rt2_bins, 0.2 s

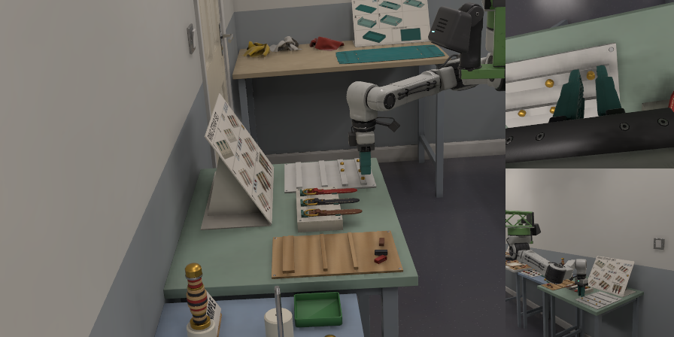R 721 -133 41, 0 0 -100, -21 98 0, 20. Base. Camera 489 1775 805, 27 -89 -36, -96 -26 -9

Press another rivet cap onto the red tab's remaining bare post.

0 128 128 124 128 128 128 201 128 128 128
